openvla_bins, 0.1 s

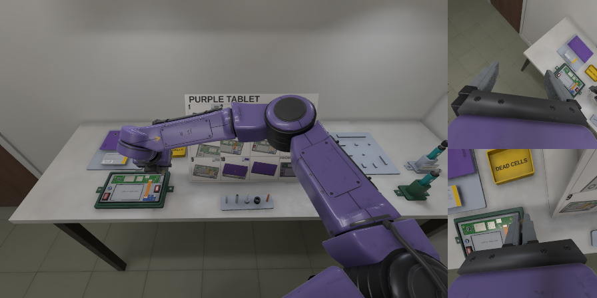R -198 57 665, 0 35 94, 100 -1 0, 9. L -547 94 255, -41 18 89, 77 -46 45, 94. Base. Head -26 46. Camera 601, 0 -70 -72

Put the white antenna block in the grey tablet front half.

127 132 132 128 128 128 21 128 128 128 128 128 128 255 128 128 128 128 128
